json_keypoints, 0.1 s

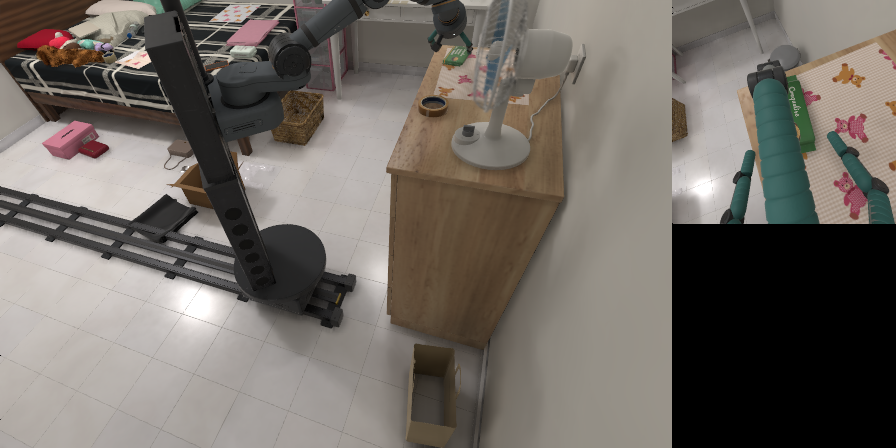R 850 75 1031, 55 49 -68, 83 -43 36, 128. Base. Camera 2 -1104 1632, 17 64 -75, 93 -35 -9
{"arm": {"points": [784.2, 15.5, 1111.8, 788.8, 106.5, 1004.3, 911.3, 42.6, 1057.2]}, "base": [0.0, 0.0, 0.000]}

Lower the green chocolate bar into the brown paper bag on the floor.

{"arm": {"points": [805.7, 28.8, 1092.2, 812.7, 119.9, 984.9, 933.7, 53.8, 1038.7]}}
